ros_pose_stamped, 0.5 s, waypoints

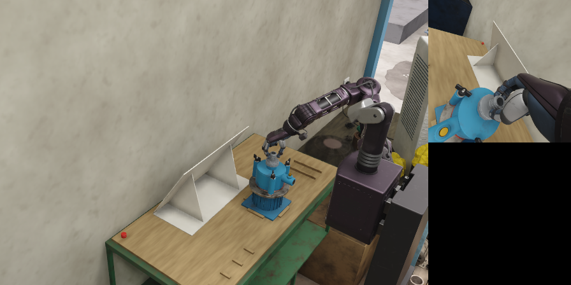R 423 -124 254, -1 -1 -100, 84 54 -2, 22, tips 12 21 104, 20 57 106, 5 55 104, -8 34 48, -18 34 43. Base. Camera -238 1192 1238, 49 -68 -54, -80 -60 5
pose: {position: {x: 0.4226, y: -0.1238, z: 0.2541}, orientation: {x: -0.481, y: -0.877, z: 0.008, w: 0.003}}
gripper: {position: 0.0224}
thumb: {thumb_x: 0.0118, thumb_y: 0.0212, thumb_z: 0.1043}
index: {index_x: 0.0198, index_y: 0.0572, index_z: 0.1057}
middle: {middle_x: 0.0046, middle_y: 0.0553, middle_z: 0.1043}
ring: {ring_x: -0.0082, ring_y: 0.0340, ring_z: 0.0477}
little: {little_x: -0.0184, little_y: 0.0337, little_z: 0.0433}
base: {forward: 0.0000, left: 0.0000, turn_left: 0.000}

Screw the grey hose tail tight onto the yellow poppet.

pose: {position: {x: 0.4239, y: -0.1233, z: 0.2545}, orientation: {x: 0.022, y: -1.000, z: 0.002, w: -0.001}}
gripper: {position: 0.0235}
thumb: {thumb_x: 0.0128, thumb_y: 0.0212, thumb_z: 0.1043}
index: {index_x: 0.0198, index_y: 0.0573, index_z: 0.1057}
middle: {middle_x: 0.0046, middle_y: 0.0573, middle_z: 0.1053}
ring: {ring_x: -0.0082, ring_y: 0.0339, ring_z: 0.0524}
little: {little_x: -0.0184, little_y: 0.0338, little_z: 0.0463}
base: {forward: -0.0001, left: 0.0001, turn_left: 0.000}
